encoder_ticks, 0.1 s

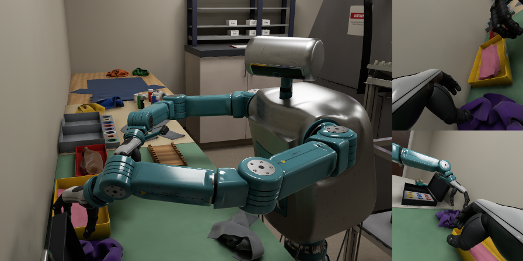R joints 98 31 -83 91 89 -33 23, 601 27 120, -3 53 -85, 73 60 34, 25, tips 16 27 124, 21 67 125, 4 67 125. L joints 101 30 -77 48 108 -52 -37, 748 195 107, 18 -17 -97, -68 69 -25, 50, tips 15 -14 124, 21 -79 125, 4 -79 125. Torso joints 191. Base. Camera 701 1020 589, -27 -91 -31, -96 28 0
3165,2403,1105,3088,3062,1678,2305,25,16,27,124,21,67,125,4,67,125,3194,2389,1174,2594,3275,1454,1633,50,15,-14,124,21,-79,125,4,-79,125,191,0,0,2048

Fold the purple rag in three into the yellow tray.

3165,2403,1105,3087,3063,1677,2304,26,16,26,124,21,67,125,4,67,125,3201,2391,1143,2633,3225,1479,1666,47,15,-15,124,21,-78,125,4,-78,125,191,0,0,2048
